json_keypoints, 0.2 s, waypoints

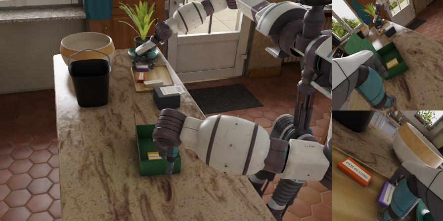R 493 -773 30, -3 -7 -100, 97 -24 -1, 54, tips 21 8 153, 21 109 155, 9 54 93. L 666 228 174, 0 1 -100, 8 100 1, 38, tips 21 -18 153, 22 -98 155, 9 -55 93. Base. Camera 947 1042 938, -27 -79 -55, -95 30 3
{"right": {"points": [496.6, -764.0, 149.6, 457.5, -763.9, 30.4, 529.0, -781.2, 29.6], "thumb": [21.3, 7.8, 153.4], "index": [21.3, 109.2, 154.8], "middle": [8.6, 54.3, 92.8]}, "left": {"points": [666.5, 227.5, 294.1, 668.9, 257.1, 174.3, 664.0, 199.4, 173.9], "thumb": [21.2, -18.1, 153.4], "index": [21.8, -98.3, 154.9], "middle": [8.6, -54.6, 92.9]}, "base": [0.0, 0.0, 0.000]}

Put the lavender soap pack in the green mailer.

{"right": {"points": [497.1, -764.1, 149.4, 463.2, -765.2, 30.1, 524.3, -780.0, 29.4], "thumb": [21.4, 13.7, 153.5], "index": [21.3, 99.9, 154.8], "middle": [8.6, 54.1, 92.1]}, "left": {"points": [666.9, 227.3, 293.7, 669.2, 256.9, 173.9, 664.3, 199.3, 173.5], "thumb": [21.3, -17.8, 153.4], "index": [21.8, -98.1, 154.9], "middle": [7.9, -54.5, 93.1]}, "base": [0.0, -0.1, 0.000]}
